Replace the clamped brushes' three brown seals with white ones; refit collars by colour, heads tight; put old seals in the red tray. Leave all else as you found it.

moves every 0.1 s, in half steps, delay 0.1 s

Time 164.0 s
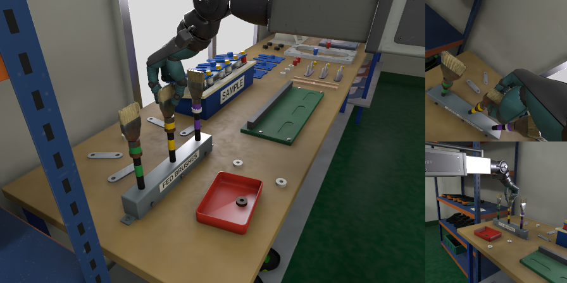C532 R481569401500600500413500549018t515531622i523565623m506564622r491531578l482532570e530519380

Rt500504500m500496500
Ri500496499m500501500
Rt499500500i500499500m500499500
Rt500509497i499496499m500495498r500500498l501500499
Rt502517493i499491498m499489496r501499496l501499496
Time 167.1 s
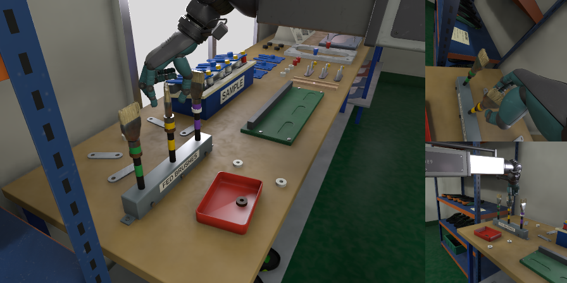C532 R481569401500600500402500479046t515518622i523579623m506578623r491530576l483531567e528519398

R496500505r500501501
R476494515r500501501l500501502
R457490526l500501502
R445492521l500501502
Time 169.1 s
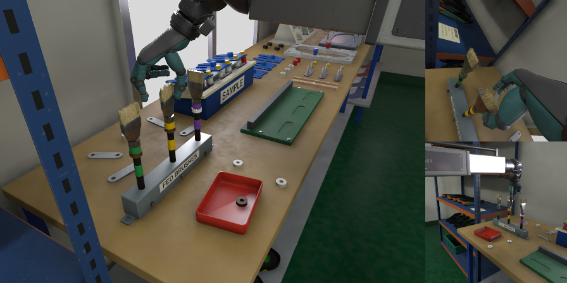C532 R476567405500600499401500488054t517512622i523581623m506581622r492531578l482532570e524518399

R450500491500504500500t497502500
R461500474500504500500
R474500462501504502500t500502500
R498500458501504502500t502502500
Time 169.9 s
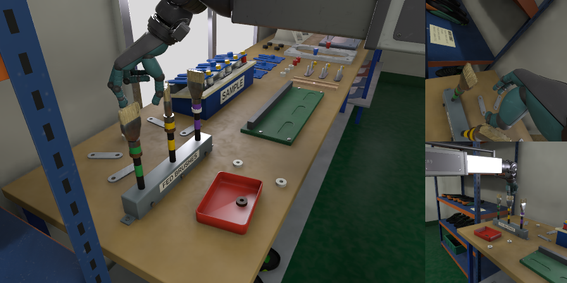C532 R469567395500600500400500494049t514517622i523581623m506581622r492531578l482532570e521518389

R547500524500504500500
R531500540500504500500t500497500
R513500548500504500500t499497500
R489500547499504498500t498497500
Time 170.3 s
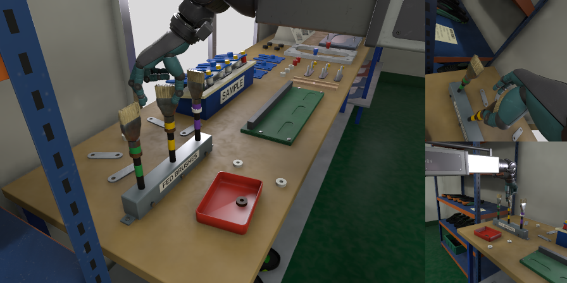C532 R477567399500600500400500496050t518516622i523581623m506581622r492531578l482532570e527518391

R471500539499504498500t497498500
R455500527500504500500t496500500
R450500514
R465500503t498502499
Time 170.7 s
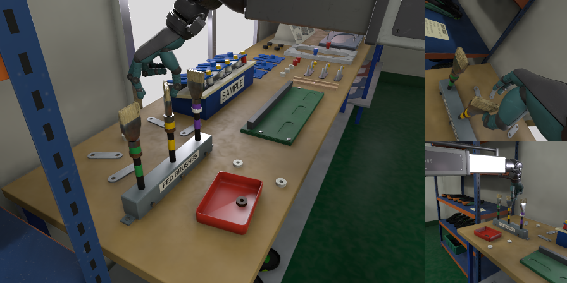C532 R473567407500600500400500499055t516511622i523581623m506581622r492531578l482532570e522517398

Rt500503499
hold
R500500500500502500500t501503500
hold
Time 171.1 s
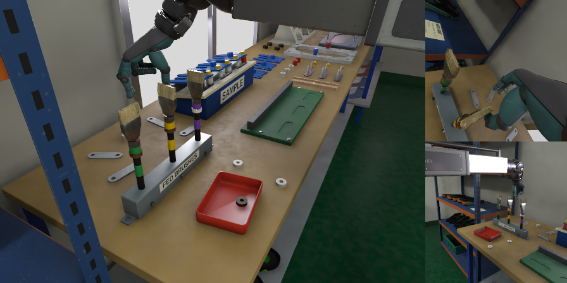C532 R469567407500600500400500499052t513514621i523581623m506581622r492531578l482532570e518517398

Rt502502500
R499500498
R486500487t503501499
R474500473500502500500t503501500
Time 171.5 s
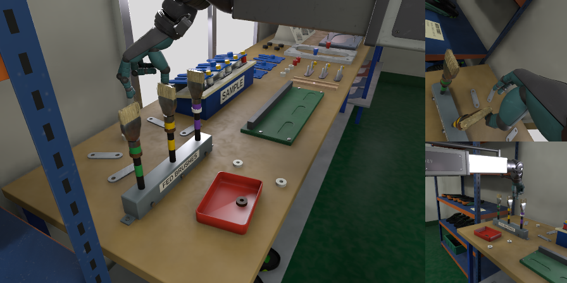C532 R468567407500600500400500500050t513516621i523581623m506581622r492531578l482532570e518517398

R479500461500504500500t503500500
R498500460500506500500
R521500463t503500500
R539500472500504500500
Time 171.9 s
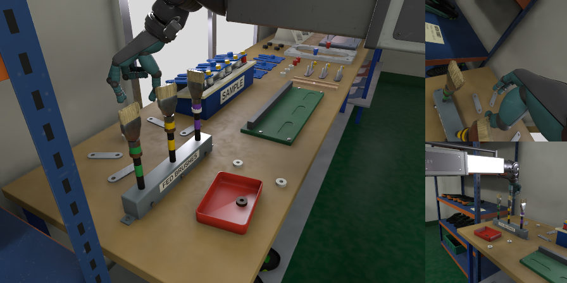C532 R465567400500600500400500503049t515517621i523581623m506581622r492531578l482532570e515517391

R551498488500504500500t502499500
R553498505500504500500t501498500
R544500526498504501500
R531500540500504500500t499497500
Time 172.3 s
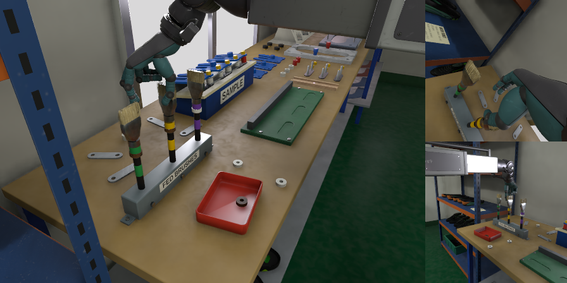C532 R474567396500600500400500505049t518517621i523581623m506581622r492531578l482532570e524517387

R510500547500504500500t498497501
R489500547500504500500t497498500
R467502539t496499500
R453502526500504500500t496501500
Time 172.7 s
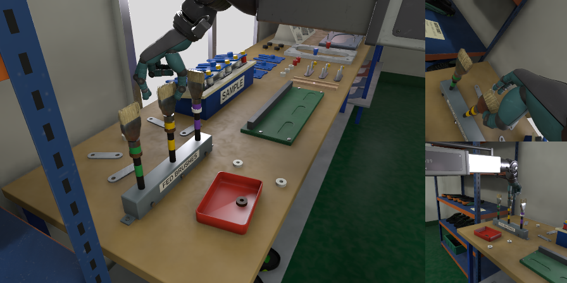C532 R477567405500600500400500508052t518514621i523581623m506581622r492531578l482532570e527517393

R448500508500504500500
R451500490500504500500t499503499
R464500472500504500500
R481500460500504500500
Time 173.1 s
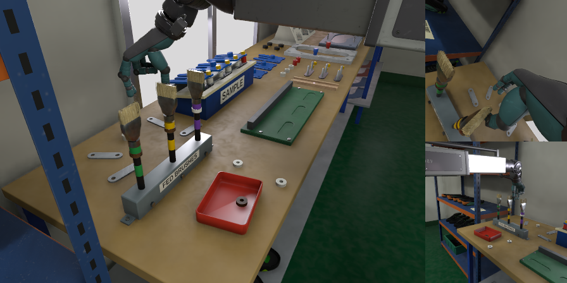C532 R467567407500600500401500511051t513515621i523581623m506581622r492531578l482532570e517517395

R504498457501504502500t502501500
R517498461501504502500
R511500474t503500500
R496500484t503499500
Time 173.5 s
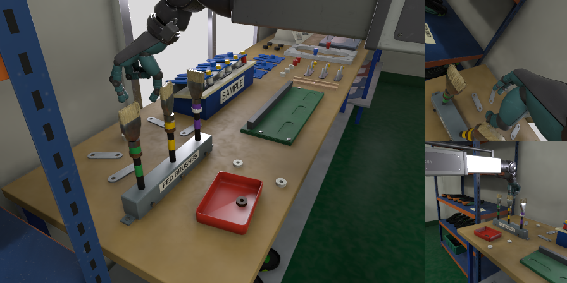C532 R466567399500600500401500513048t513518620i523581623m506581622r492531578l482532570e517517387

R496500484t501498501
R511500478t500497501
R535500481t499497501
R550500491
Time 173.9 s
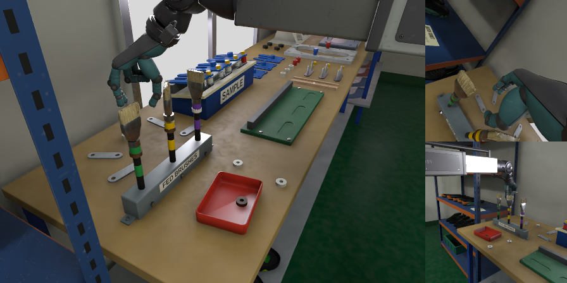C532 R468567394500600500401500514051t515515621i523581623m506581622r492531578l482532570e520518382

R556500510
R550500529
R537506543
R525510546
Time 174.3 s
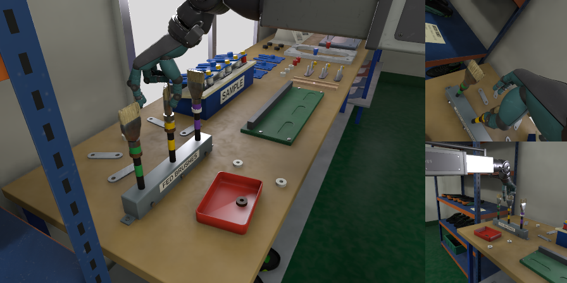C532 R477567395499600500401499514052t515514622i523581623m506581622r492531578l482532570e528518384

R513508532
R505504513
hold
hold
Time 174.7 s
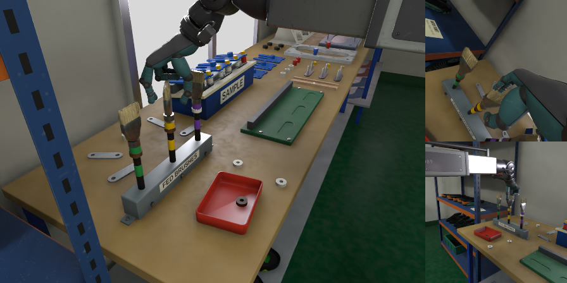C532 R481568401500600500401500514052t515514622i523581623m506581622r492531578l482532570e531519389

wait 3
R497500504t500502500i500495500m500497500
R496500505t500506500i500492500m500494500
Rt500509500i500489500m500491500
Rt500509500i500489500m500489500
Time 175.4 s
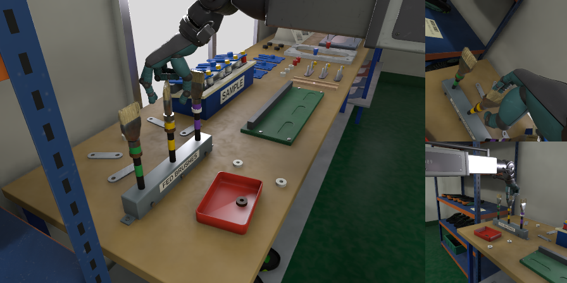C532 R480568402500600500401500514047t515516622i523577623m506578622r492531578l482532570e530519389

Rt500507500i500491500m500490500
Rt500505500i500497500m500496500
Rt500502500i500498500m500497500
Rt500503500
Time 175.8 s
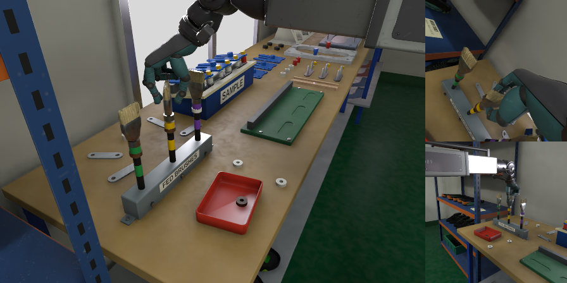C532 R480568402500600500401500514026t515525622i523566623m506566622r492531578l482532570e530519389

Rt500504500i500498500
Rt500504500i500496500m500496500
Rt500505500
Rt500504500i500496499m500496500
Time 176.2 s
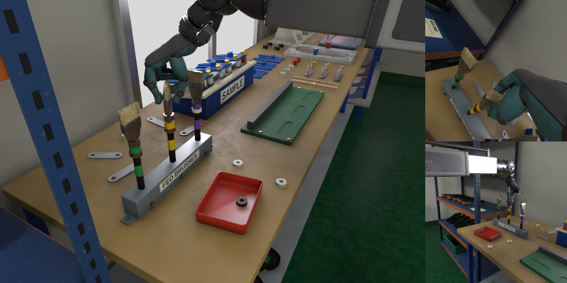C532 R480568402500600500401500514018t515530622i523563623m506563623r492531578l482532570e530519389

Rt500504500i500496499m500501500
Rt500499500
Ri500499500
Rt500506498i500502500m500496499
Rt501515495i499498499m500492497r500499496l501499497
Rt502521492i499494498m500489496l501499496
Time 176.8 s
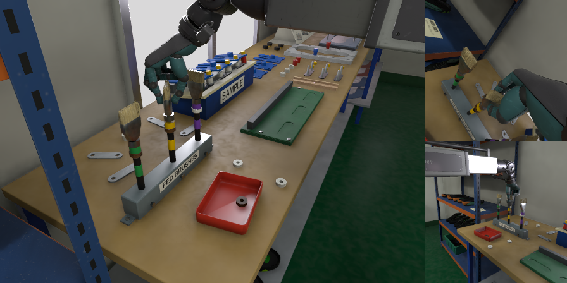C532 R480568402500600500401500514015t515532622i523561622m506563623r492531578l482532570e530519389

R498500501t502520492i499493498r500499496l502499496
R498500501500482500500m499489496r500499496l502499496
R498498501500452500500m499490496r500499496l501500496
R496496502500430500500r500499496l501499496
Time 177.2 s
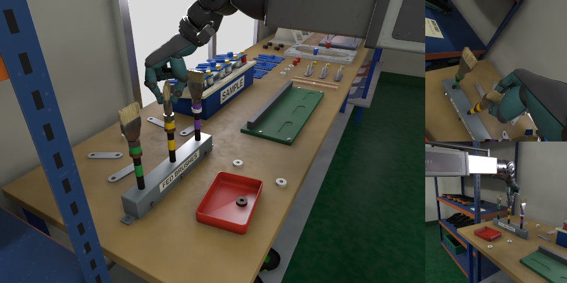C532 R481568402500600500400500510012t515534621i523560622m506562622r492530574l483531565e530519390

R496496500498424501500r500499496l501499496
R497496499498422501500r500499496l501500496
R497494499499422498500
R497494499499442498500r500499496
